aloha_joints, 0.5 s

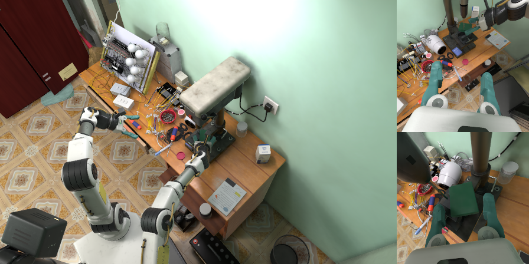R joints -59 63 -37 61 -83 -25 -75, 579 292 861, 54 64 -54, 76 -64 0, 72. L joints 60 6 -8 112 -124 -76 -131, 334 444 999, 72 -34 -61, -56 -80 -23, 72. Torso joints 516. Camera 215 -272 2056, 26 44 -86, 82 -56 -4
[1.047, 0.100, -0.144, 1.952, -2.170, -1.333, -2.286, 1.00, -1.024, 1.093, -0.641, 1.063, -1.440, -0.429, -1.301, 1.00, 0.516]

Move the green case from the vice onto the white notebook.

[1.047, 0.100, -0.144, 1.951, -2.170, -1.333, -2.286, 1.00, -1.024, 1.095, -0.643, 1.058, -1.447, -0.430, -1.291, 0.64, 0.516]
